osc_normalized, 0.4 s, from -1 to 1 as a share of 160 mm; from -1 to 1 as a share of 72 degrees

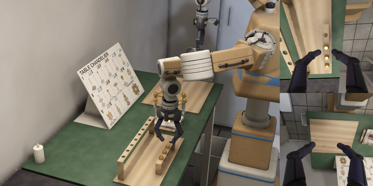R 340 -249 264, 0 0 -100, -1 100 0, 60, tips 0 -39 146, 0 38 147. L 298 393 95, 0 -1 -100, -100 0 0, 28, tips 0 22 146, 0 -22 147. Base. Camera -62 1595 934, 33 -83 -45, -93 -37 0

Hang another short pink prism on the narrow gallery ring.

[0.000, 0.000, 0.000, 0.000, 0.000, 0.000, 0.04, 0.000, 0.000, 0.000, 0.000, 0.000, 0.000, 0.001, -0.011, -0.003, 0.000, 0.000, 0.000, 0.55, 0.000, 0.000, 0.000, 0.000, 0.000, 0.000, 0.000, 0.000, 0.000]
